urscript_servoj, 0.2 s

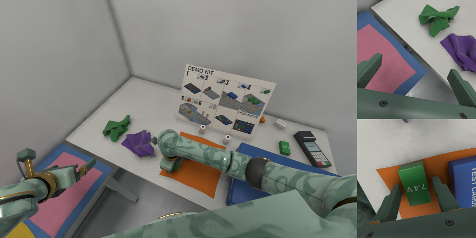R joints 30 12 -62 94 68 -118 47, 347 -34 24, 1 0 -100, 82 -58 1, 52. L joints -19 50 -8 144 36 -84 69, 353 298 178, 67 1 -74, -1 -100 -1, 110. Torso joints 418. Base. Head -12 52. Camera 115 -15 649, 61 -12 -78, -20 -98 0
servoj([0.5259, 0.2048, -1.0741, 1.6356, 1.1902, -2.0679, 0.8137]) # right
rq_move(135) # right
servoj([-0.3318, 0.8780, -0.1404, 2.5074, 0.6282, -1.4597, 1.2045]) # left
rq_move(0) # left
set_torso([0.418])
set_base([0.000, 0.000, 0.0000])
set_head([-0.2011, 0.9001])

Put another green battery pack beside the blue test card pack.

servoj([0.5282, 0.2052, -1.0717, 1.6449, 1.2011, -2.0830, 0.8241]) # right
set_base([0.000, 0.000, 0.0003])
